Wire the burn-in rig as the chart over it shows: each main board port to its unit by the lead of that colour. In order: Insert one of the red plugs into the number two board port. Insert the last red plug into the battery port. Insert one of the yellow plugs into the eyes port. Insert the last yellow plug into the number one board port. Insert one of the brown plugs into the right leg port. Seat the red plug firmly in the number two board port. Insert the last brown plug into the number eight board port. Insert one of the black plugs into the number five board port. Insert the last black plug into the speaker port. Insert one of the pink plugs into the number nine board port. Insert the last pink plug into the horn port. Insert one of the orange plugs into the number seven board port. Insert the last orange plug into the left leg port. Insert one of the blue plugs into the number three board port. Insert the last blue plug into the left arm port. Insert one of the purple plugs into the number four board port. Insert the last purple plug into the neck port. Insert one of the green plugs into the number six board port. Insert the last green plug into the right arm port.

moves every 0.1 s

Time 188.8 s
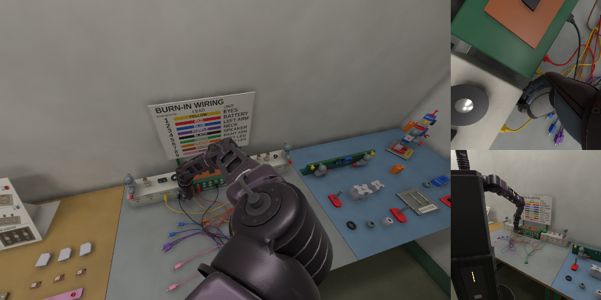C546 R443688350428568488569572496006t511531604i520549605m505551604r491536547l482535543e500594332 E440546

hold
R499499500t506525488i497485494m500487494
Rt508535479i496480490m499482490
R499499501t508536478i496479490
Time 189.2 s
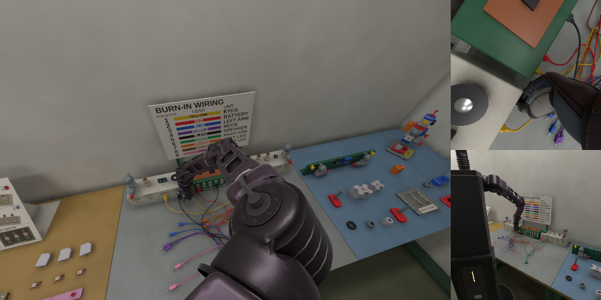C546 R443688350428568488569572496005t512532604i520549605m507551604r491536547l482535543e500594332 E440546

R498498504m498481489
R496498506i495479489
R495498507
R494498507
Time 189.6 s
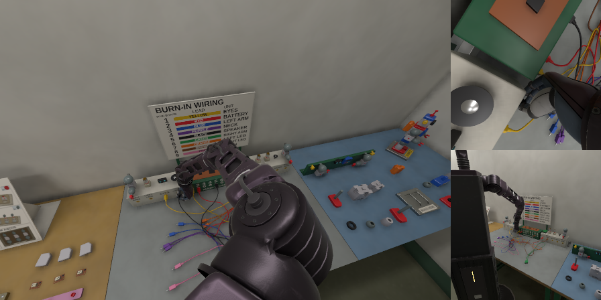C546 R442688352428568488569572496004t510533603i521549605m504551604r491536547l482535543e499594332 E440546

R494497508
R494496508
R495495509
R496496509
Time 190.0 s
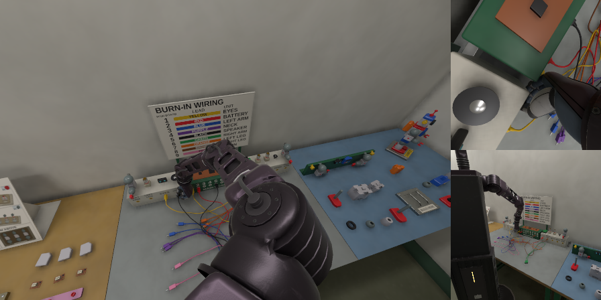C546 R441687353428568487569572496004t511533603i521550605m503551605r491536547l482535543e497595331 E440546

R498498506t509533479i495477487m500480488
R498498506
R497499506
R497499507
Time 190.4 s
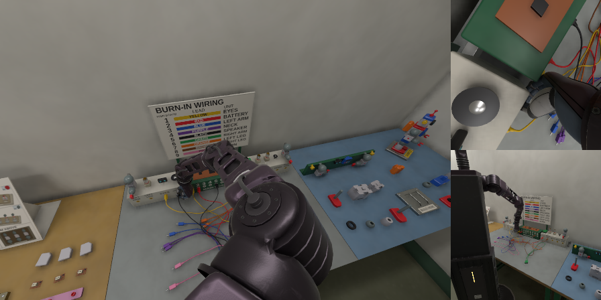C546 R442687353428568487569572496005t511533603i520550605m505551605r491536547l482535543e497595331 E440546

R497499507
hold
hold
R499499503
R501500500
